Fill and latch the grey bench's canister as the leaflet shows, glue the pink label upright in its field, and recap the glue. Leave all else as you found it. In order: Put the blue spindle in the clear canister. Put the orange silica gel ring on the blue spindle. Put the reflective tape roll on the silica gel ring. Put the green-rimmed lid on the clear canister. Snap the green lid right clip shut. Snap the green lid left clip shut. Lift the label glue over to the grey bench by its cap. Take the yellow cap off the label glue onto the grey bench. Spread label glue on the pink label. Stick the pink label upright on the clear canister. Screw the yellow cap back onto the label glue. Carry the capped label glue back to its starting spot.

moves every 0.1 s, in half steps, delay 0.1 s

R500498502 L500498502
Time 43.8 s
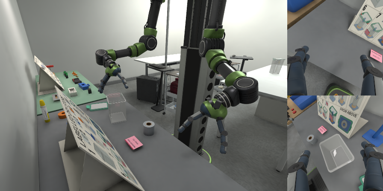C523 R458570443509568428401517503126t500425646i512574647m488574647e507516529 L550586357453572449417485554126t500575645i512426647m488426647e589519457

B501499505
B503497517
B506495533
B509493548
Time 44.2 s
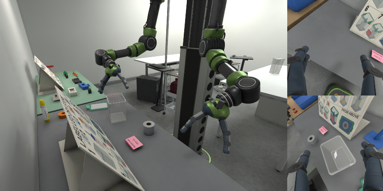C523 R459570440511568428401517500126t500425646i512574647m488574647e506516527 L554586357455572447416485552126t500575645i512426647m488426647e589519458

B512491560
B513489568
B514489572
B514489572
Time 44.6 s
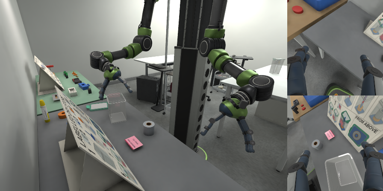C523 R466570421524568431403517483126t500425646i512574647m488574647e498516516 L574586356465572440408485536126t500575645i512426647m488426647e591519461

R503498503 B513490567
B510491557
B508493543
B505496528
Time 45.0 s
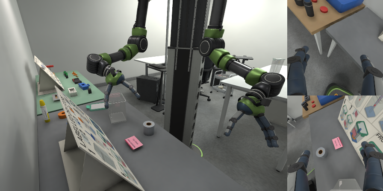C523 R478570402537568437408517464126t500425646i512574647m488574647e490516500 L596586359477572434403485518126t500575645i512426647m488426647e593519466

hold
hold
hold
hold
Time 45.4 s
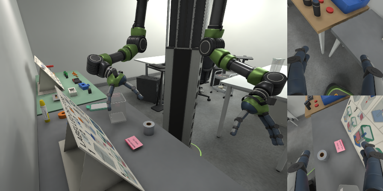C523 R479570400538568438409517462126t500425646i512574647m488574647e489517498 L599586359478572434402485516126t500575645i512426647m488426647e593519466

hold
hold
R500504502 L500504502
R500518502e500518500 L500518502e500518500
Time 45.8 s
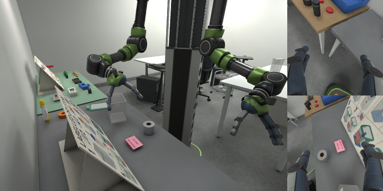C523 R479570400538568438409517462126t500425646i512574647m488574647e489516498 L599586359478572434402485516126t500575645i512426647m488426647e593519466

R501536504e500536498 L500536502e500536500
R501554504e500552498 L500554502e501552498
R500562502e498556499 L500562502e501556498
R500562502e499556496 L500562502e501556498
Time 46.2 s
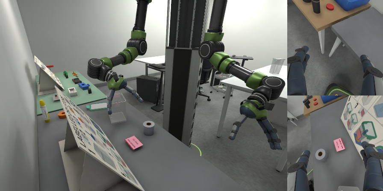C523 R479576400538568438409517462126t500425646i512574647m488574647e489521498 L599592359478572434402485516126t500575645i512426647m488426647e593523466

R500550500e500556498 L500550502e500556500
R500532502e500544500 L500532502e499544502
L500514502
hold
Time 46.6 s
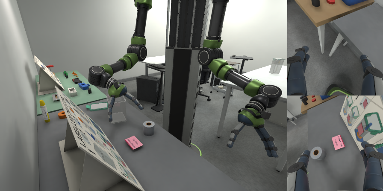C523 R479584400538568438409517462126t500425646i512574647m488574647e489529498 L599600359478572434402485516126t500575645i512426647m488426647e593532466

hold
hold
R489498507506506500500t500506500i500494500m500494500
R476494512513510501500t500512500i500488500m500488500
R458490523521520501500t500511500i500489500m500489500
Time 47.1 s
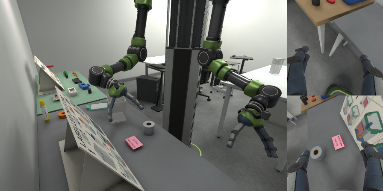C523 R479584400537569438408517464124t500428646i512570647m488570647e489531498 L599600359478572434402485516126t500575645i512426647m488426647e593533466

R444486531527526499500t500511499i500490499m500490499
R433486538531532498500t500511499i500489499m500489499
R429484539532534498500t500511500i500489500m500489500
R427484537533536500500t500512500i500488500m500488500
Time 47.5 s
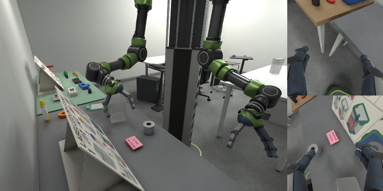C523 R470582405529578444404522480094t500444645i512555646m488555646e489531500 L599600359478572434402485516126t500575645i512426647m488426647e593533466

R425482538533536500500t500513500i500487500m500487500
R423482538533536500500t500512500i500488500m500488500
R423482536531538498500t500512500i500488500m500488500
R420484535531538498500t500512500i500488500m500488500
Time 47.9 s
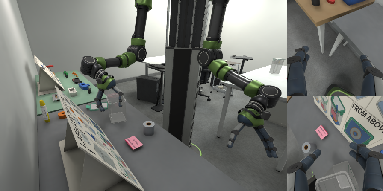C523 R459580410521586453403524500069t500456645i512542646m488542646e488531501 L599600359478572434402485516126t500575645i512426647m488426647e593533466

R418486533531538498500t500512500i500488500m500488500
R416488534531538498500t500512500i500488500m500488500
R413488532531540498500t500503500i500498500m500498500
R413488530529540499500t500513497i500490498m500490498
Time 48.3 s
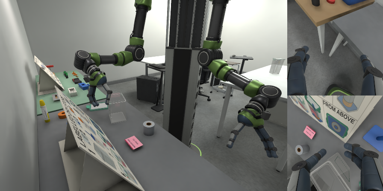C523 R446578416514593465406523524041t500471646i512529647m488529647e484530500 L599600359478572434402485516126t500575645i512426647m488426647e593533466

R413486530529540499500t500504500i500495500m500495500
R412486528527540499500t500511497i500491498m500491498
R412488527525542500500t500499501i500499501m500499501
R415488522525544500500t500507498i500495499m500495499
